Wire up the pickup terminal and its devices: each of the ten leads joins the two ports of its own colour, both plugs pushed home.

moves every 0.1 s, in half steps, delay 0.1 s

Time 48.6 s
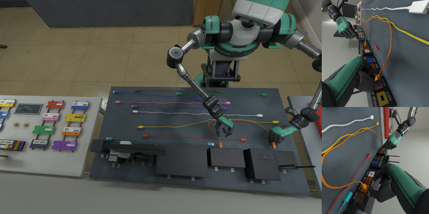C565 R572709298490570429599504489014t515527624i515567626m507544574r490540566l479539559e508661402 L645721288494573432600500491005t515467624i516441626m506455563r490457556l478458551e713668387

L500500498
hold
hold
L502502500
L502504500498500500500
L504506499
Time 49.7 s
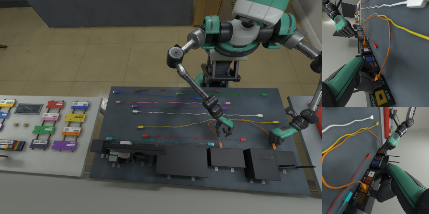C565 R572709299490570429599504489014t515527624i515567626m507544574r490540566l479539559e508661402 L645723286494573432600500491005t515467624i516441626m506455563r490457556l478458551e712669386

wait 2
L502498498
L503498496
L501498496
L499500494
L499500494
L499500494
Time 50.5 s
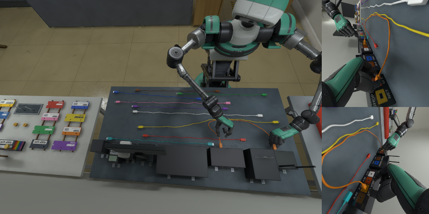C565 R572709299490570429599504489014t515527624i515567626m507544574r490540566l479539559e508661402 L646723285494573432600500491005t515467624i516441626m506455563r490457556l478458551e711669386

L501500494
L501500494t500490497i502510497
Lt500488497i502512496
Lt500487496i502514495
Lt500485495i502516494
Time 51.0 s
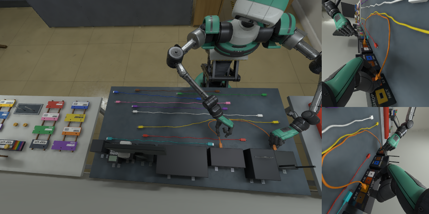C565 R572709299490570429599504489014t515527624i515567626m507544574r490540566l479539559e508661402 L646723285494573432600500491004t516467624i516441626m506455563r490457556l478458551e711670385

Lt500484495i503517494l500500499
Lt500483494
L501500496498500500500t501480492i504521491
L501500492498500498500t502470486i505530485
L502500488499500496500t502470486i505531484
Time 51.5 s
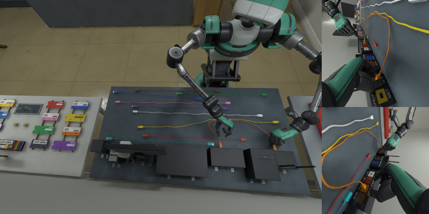C565 R572709299490570429599504489014t515527624i515567626m507544574r490540566l479539559e508661402 L646723285494573432600500491003t516466624i517441626m506455563r490457556l478458551e711670385

L500500486505500495500t502470486i504532484
L503498482509498493500
L503496482513498494500
L503496482512498498500
L504502487498500500500
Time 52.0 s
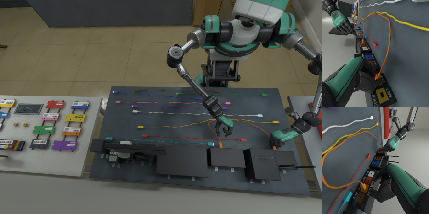C565 R572709299490570429599504489014t515527624i515567626m507544574r490540566l479539559e508661402 L646722283497577436599496491002t517465623i517441626m506455563r490457556l478458551e706668383

L506508489482500501500
L506510489478498500500
L504508488482498501500e511504508
L504502490494498501500
L504500490504500501500
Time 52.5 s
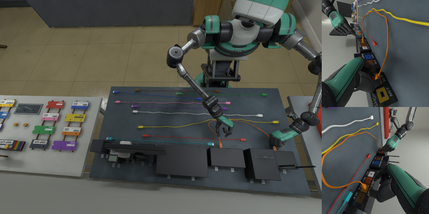C565 R572709299490570429599504489014t515527624i515567626m507544574r490540566l479539559e508661402 L646723283497571430600496491002t516465623i517441626m506455563r490457556l478458551e709670384

hold
L504500490502498498500
hold
hold
hold
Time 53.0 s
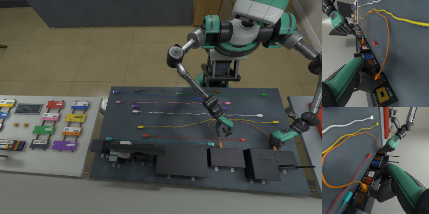C565 R572709299490570429599504489014t515527624i515567626m507544574r490540566l479539559e508660402 L646723283497573432599496491002t516465623i517441626m506455563r490457556l478458551e708669384

hold
hold
R501502496
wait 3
L504502488
hold
L504502487
L503502484
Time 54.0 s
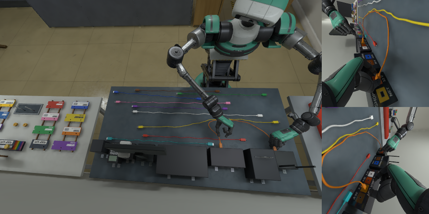C565 R572709299490570429599504489014t515527624i515567626m507544574r490540566l479539559e508660402 L646723282497573432599496491002t516465623i517441626m506455563r490457556l478458551e708669384

hold
R501502496 Lt502478491i504526488
L504502487t500492498i501509497
L504502488t500501500i500499500
L503500492
L502500498t499502500i500499500
L499500504t499502500i500499500
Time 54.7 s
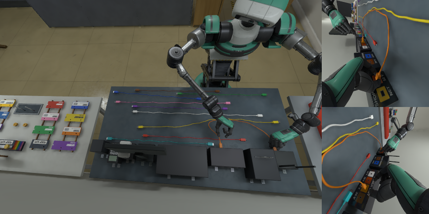C565 R572710298490570430599504489014t515527624i515567626m507544574r490540566l479539559e508660402 L646723281497573431600496491005t517466624i516438626m506455563r490457556l478458551e707669383

L499498506t499506500i499495499m500500502r500501501l500501501
Lm500499504r500501504l501503503
Li499497499m500500505l500501504
L501494504t499501501i499500500m500501506r500501507l501501503
L500488510m500501504l501500505
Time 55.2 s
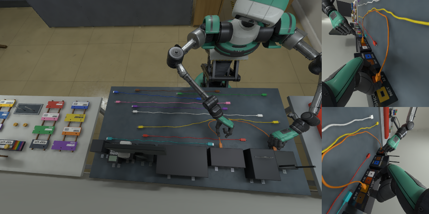C565 R572709298490570429599504489014t515527624i515567626m507544574r490540566l479539559e508660402 L646723282497573431600495491014t516472624i516433625m506455567r490459560l478460554e708669384

L501476520r500501505
L501468531t500501500i500499500m500500502l500500504
L503458541m500500502l500500502
L503454545m500500502
L502460539t500501500m500500502e528470525
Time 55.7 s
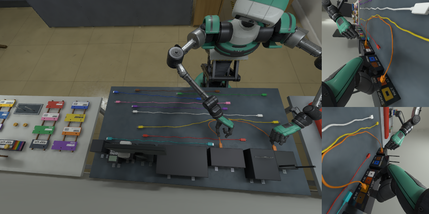C565 R572709298490570429599504489014t515527624i515567626m507544574r490540566l479539559e508660402 L646715289497572431600495492014t515473624i515433626m507456572r490460566l479461559e714664387

L501472529e519478517
L500484514m500500502e509490508
Le504500503
L500498500
hold
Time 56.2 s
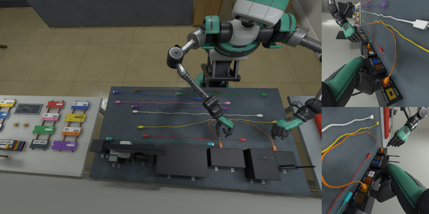C565 R572710298490570429599504489014t515527624i515567626m507544574r490540566l479539559e508661402 L646710294497573431600495492015t515474624i515432626m507456574r490460566l479461559e718660391

hold
hold
R500500502
R499498504
hold
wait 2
